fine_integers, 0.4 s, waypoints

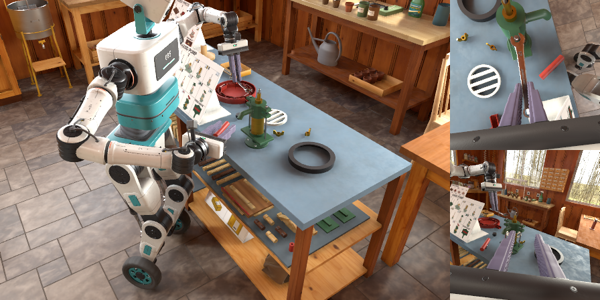R 443 -219 337, 16 98 -14, 99 -16 0, 40. L 324 314 247, 19 -18 -96, -71 -71 -1, 12. Base. Camera 785 -1251 1037, -26 77 -59, 95 31 -1
44347,-21909,33748,-14391,-12264,-12530,3990,32357,31418,24674,27925,-11542,3782,1197,0,0,0

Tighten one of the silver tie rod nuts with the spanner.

44336,-21903,33748,-14410,-12253,-12548,3990,32404,31506,22324,27802,-11628,3862,0,-2,4,1
